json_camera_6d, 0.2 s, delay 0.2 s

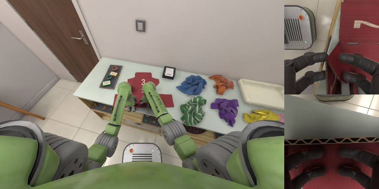R 46 91 852, 0 53 85, -100 -1 1, 23, tips 18 -21 128, 18 19 128, -18 18 128, -18 -19 128. L -72 102 775, 13 53 84, 2 -84 54, 16, tips 18 19 131, 18 -13 132, -18 -16 131, -18 28 130. Base. Head 0 57. Camera 764, 0 -54 -84
{"right": {"position": [0.046, 0.091, 0.852], "rotation": [-0.014, 0.846, -0.533, -1.000, -0.012, 0.008], "gripper": 0.023, "thumb": [0.018, -0.021, 0.128], "index": [0.018, 0.019, 0.128], "middle": [-0.018, 0.018, 0.128], "ring": [-0.018, -0.019, 0.128]}, "left": {"position": [-0.072, 0.102, 0.775], "rotation": [-0.991, 0.058, 0.122, 0.016, -0.845, 0.535], "gripper": 0.016, "thumb": [0.018, 0.019, 0.131], "index": [0.018, -0.013, 0.132], "middle": [-0.018, -0.016, 0.131], "ring": [-0.018, 0.028, 0.130]}, "base": [0.000, 0.000, 0.000], "head": [0.001, 1.001]}

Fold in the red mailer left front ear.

{"right": {"position": [0.047, 0.099, 0.858], "rotation": [-0.016, 0.841, -0.541, -1.000, -0.013, 0.009], "gripper": 0.029, "thumb": [0.018, -0.022, 0.130], "index": [0.018, 0.022, 0.130], "middle": [-0.018, 0.022, 0.131], "ring": [-0.018, -0.022, 0.130]}, "left": {"position": [-0.096, 0.068, 0.751], "rotation": [-0.991, 0.058, 0.122, 0.017, -0.844, 0.536], "gripper": 0.019, "thumb": [0.018, 0.019, 0.131], "index": [0.018, -0.016, 0.131], "middle": [-0.018, -0.019, 0.131], "ring": [-0.018, 0.029, 0.130]}, "base": [0.000, 0.000, 0.000], "head": [0.000, 1.001]}
